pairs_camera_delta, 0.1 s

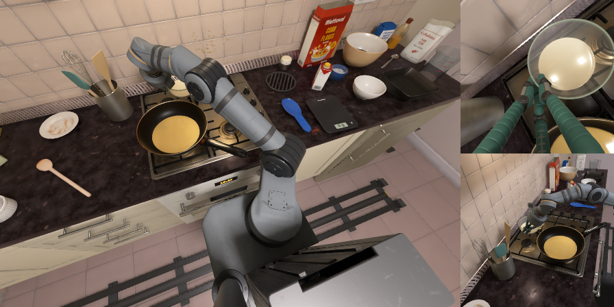R -298 -310 822, -13 -5 99, 91 -39 10, 9. Camera 656, 0 -51 -86

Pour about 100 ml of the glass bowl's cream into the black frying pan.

position x=-2 y=-8 z=-33 rotation rx=+0.5 ry=+0.9 rz=+0.6 grip=-9
